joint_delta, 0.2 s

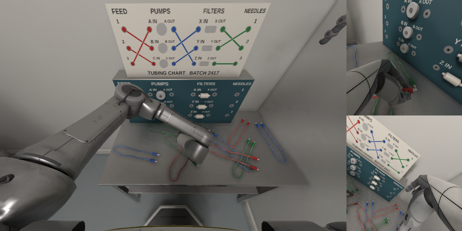R joints 13 112 31 104 -71 91 -152, 411 -385 611, 0 0 -100, 100 0 0, 73, tips 9 -10 133, 17 112 134, 7 47 80, -11 44 71. L joints 83 8 -100 98 -143 96 13, 531 -99 89, 54 -43 -72, -50 -86 13, 2, tips 16 -37 134, 18 -63 136, 7 -49 67, -12 -47 59. Torso joints 787. Base. Head 0 46. Camera 135 -4 686, 69 0 -72, 0 -100 0

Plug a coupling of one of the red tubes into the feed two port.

R500501500500500499500501t500500500i500500501m500500500r500500500 L481568560610568502556498t505464483i506533482m500500500r500500501 B500500500
